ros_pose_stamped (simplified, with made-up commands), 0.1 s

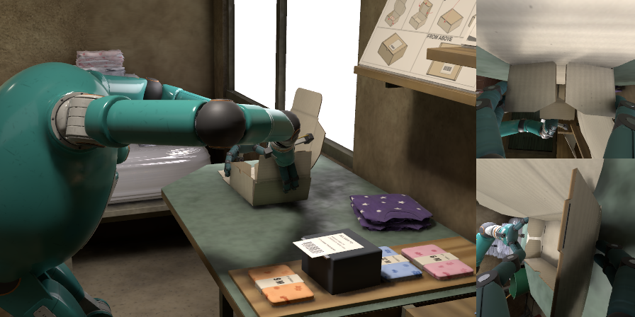R 564 -113 107, 25 73 -64, 18 -68 -71, 106, tips 0 -56 145, 12 67 144, -12 67 144. L 559 66 50, -5 -89 -45, 100 -6 1, 126, tips 0 90 135, 12 -78 143, -12 -78 143. Base. Camera -38 -1553 571, 31 91 -27, 95 -32 0
right_pose: {position: {x: 0.5638, y: -0.1129, z: 0.1070}, orientation: {x: -0.904, y: -0.032, z: -0.154, w: 0.396}}
right_gripper: {position: 0.1059}
right_thumb: {thumb_x: 0.0000, thumb_y: -0.0559, thumb_z: 0.1454}
right_index: {index_x: 0.0115, index_y: 0.0672, index_z: 0.1442}
right_middle: {middle_x: -0.0115, middle_y: 0.0671, middle_z: 0.1440}
left_pose: {position: {x: 0.5587, y: 0.0658, z: 0.0500}, orientation: {x: 0.620, y: 0.583, z: -0.380, w: 0.362}}
left_gripper: {position: 0.1261}
left_thumb: {thumb_x: 0.0000, thumb_y: 0.0904, thumb_z: 0.1351}
left_index: {index_x: 0.0115, index_y: -0.0776, index_z: 0.1430}
left_middle: {middle_x: -0.0115, middle_y: -0.0779, middle_z: 0.1431}
base: {forward: 0.0000, left: 0.0000, turn_left: 0.000}

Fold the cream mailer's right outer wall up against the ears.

right_pose: {position: {x: 0.5630, y: -0.1234, z: 0.1120}, orientation: {x: -0.842, y: -0.051, z: -0.144, w: 0.517}}
right_gripper: {position: 0.1029}
right_thumb: {thumb_x: 0.0000, thumb_y: -0.0566, thumb_z: 0.1453}
right_index: {index_x: 0.0115, index_y: 0.0606, index_z: 0.1462}
right_middle: {middle_x: -0.0115, middle_y: 0.0619, middle_z: 0.1455}
left_pose: {position: {x: 0.5573, y: 0.0648, z: 0.0491}, orientation: {x: 0.623, y: 0.579, z: -0.383, w: 0.360}}
left_thumb: {thumb_x: 0.0000, thumb_y: 0.0786, thumb_z: 0.1415}
left_index: {index_x: 0.0115, index_y: -0.0710, index_z: 0.1454}
left_middle: {middle_x: -0.0115, middle_y: -0.0692, middle_z: 0.1464}
base: {forward: -0.0001, left: -0.0001, turn_left: 0.000}
